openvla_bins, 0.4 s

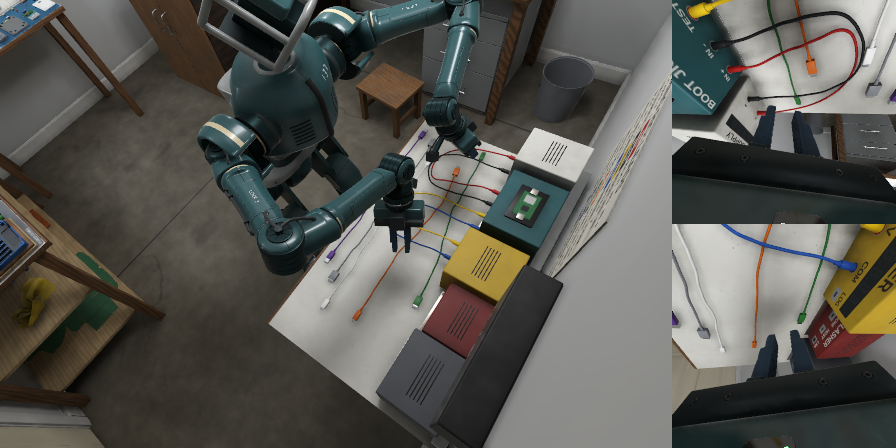R 159 55 934, 14 83 54, 96 3 -29, 19. L 359 -198 1032, 58 26 77, -45 -68 57, 24. Base. Camera 982, -15 -48 -86

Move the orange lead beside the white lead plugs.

106 140 130 140 143 180 44 127 107 140 127 95 80 56 128 128 128
